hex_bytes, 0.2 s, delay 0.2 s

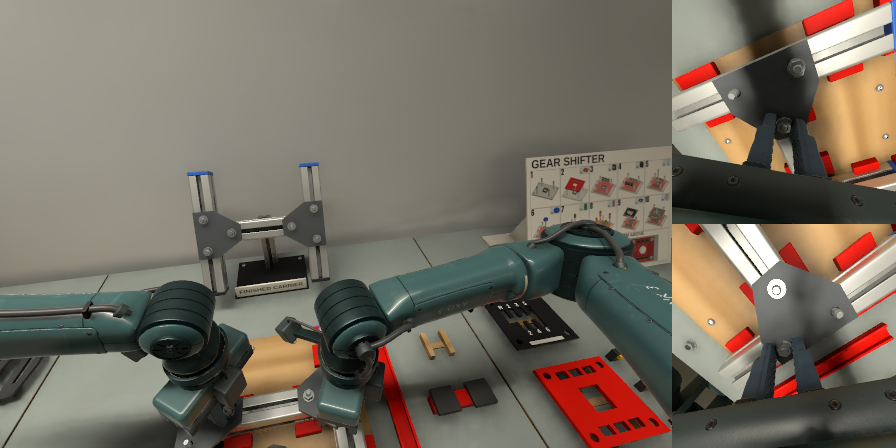R 14 460 183, 0 100 0, 24 0 97, 19. L -159 461 182, 0 100 0, 41 0 91, 19. Base. Camera 1382, 0 59 81, 100 0 0

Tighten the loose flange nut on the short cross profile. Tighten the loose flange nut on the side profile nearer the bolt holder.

8008008007FD7FE26AD397FE7FD7FD7F980126AD3A800800800
